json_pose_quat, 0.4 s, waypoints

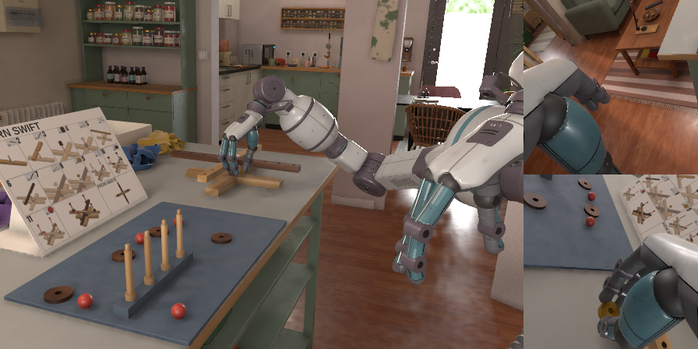R 474 -741 951, 1 1 -100, 98 19 1, 17, tips 22 41 152, 34 78 154, 9 78 154. L 585 138 1089, 0 0 -100, -100 0 0, 119, tips 21 14 152, 30 -130 154, 6 -130 154. Base. Camera 1025 494 1331, -43 -86 -28, -90 44 3
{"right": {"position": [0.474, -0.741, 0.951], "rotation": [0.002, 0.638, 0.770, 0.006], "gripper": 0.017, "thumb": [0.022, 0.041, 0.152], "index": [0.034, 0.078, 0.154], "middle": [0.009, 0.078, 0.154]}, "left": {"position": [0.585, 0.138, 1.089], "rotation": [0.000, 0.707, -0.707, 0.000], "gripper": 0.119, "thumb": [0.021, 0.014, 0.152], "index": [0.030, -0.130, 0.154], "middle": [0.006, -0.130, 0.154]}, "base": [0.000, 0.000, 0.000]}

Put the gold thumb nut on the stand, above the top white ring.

{"right": {"position": [0.435, -0.858, 0.978], "rotation": [-0.001, 0.572, 0.820, 0.001], "gripper": 0.002, "thumb": [0.026, 0.074, 0.138], "index": [0.031, 0.060, 0.148], "middle": [0.008, 0.061, 0.147]}}
